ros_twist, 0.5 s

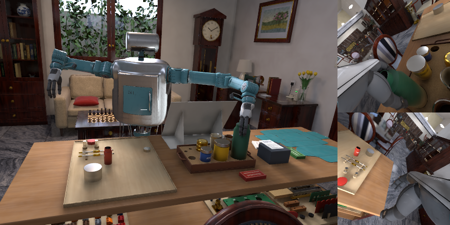R 469 -360 1093, 0 0 -100, 98 18 0, 67, tips 16 6 124, 24 87 125, 7 88 126. L 463 642 1000, 0 1 -100, -100 8 0, 71, tips 15 -3 125, 24 -90 126, 6 -90 125. Base. Camera 1617 450 1391, -95 -15 -28, -17 98 6

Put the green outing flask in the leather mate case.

right_twist: {linear: {x: 0.000, y: 0.000, z: 0.000}, angular: {x: 0.00, y: 0.00, z: 0.00}}
right_gripper: {position: 0.067}
right_thumb: {thumb_x: 0.000, thumb_y: 0.000, thumb_z: 0.000}
right_index: {index_x: 0.000, index_y: 0.000, index_z: 0.000}
right_middle: {middle_x: 0.000, middle_y: 0.000, middle_z: 0.000}
left_twist: {linear: {x: -0.001, y: 0.000, z: -0.009}, angular: {x: 0.00, y: 0.00, z: 0.00}}
left_gripper: {position: 0.056}
left_thumb: {thumb_x: 0.000, thumb_y: 0.000, thumb_z: 0.000}
left_index: {index_x: 0.000, index_y: 0.000, index_z: 0.000}
left_middle: {middle_x: 0.000, middle_y: 0.000, middle_z: 0.000}
cmd_vel: {linear: {x: 0.000, y: 0.000}, angular: {z: 0.000}}
